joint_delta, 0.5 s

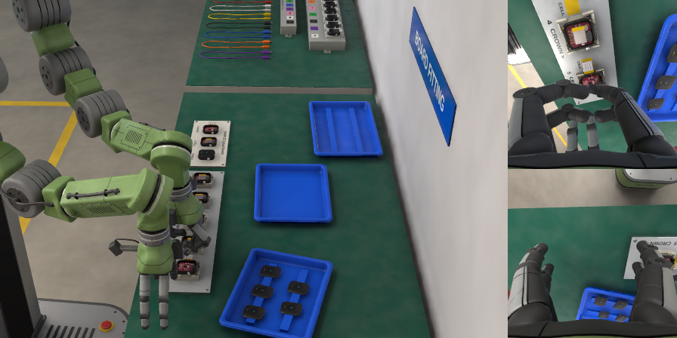R joints 20 -16 71 57 120 144 7, 467 -354 866, 0 -5 -100, -8 100 -5, 126, tips 18 -74 147, 18 74 147, -18 74 146, -18 -74 147. L joints -45 33 30 42 132 128 -11, 493 -207 870, 6 -1 -100, 98 -18 6, 0, tips 0 0 147, 18 -11 108, -18 -11 108, -18 12 108. Torso joints 678. Base. Camera 776 -1388 1883, -9 83 -55, 99 11 0

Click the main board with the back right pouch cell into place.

R510508496495502494493500t500500500i500500500m500500500r500500500 L494525439492545427553501t500500500i500500500m500500500r500500500 B500500500
